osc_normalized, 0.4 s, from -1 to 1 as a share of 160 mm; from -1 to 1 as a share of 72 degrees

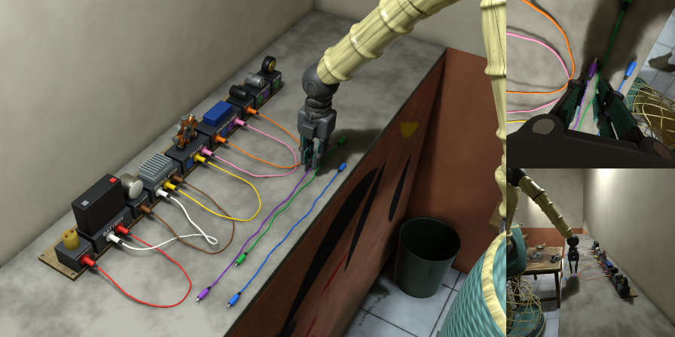R 578 -447 1071, 0 0 -100, -99 16 0, 20. Base. Camera 286 649 2053, 28 -68 -67, -92 -39 0

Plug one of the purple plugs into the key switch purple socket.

[0.023, -0.025, -0.085, 0.001, 0.000, -0.008, 0.64, 0.000, 0.000, 0.000]
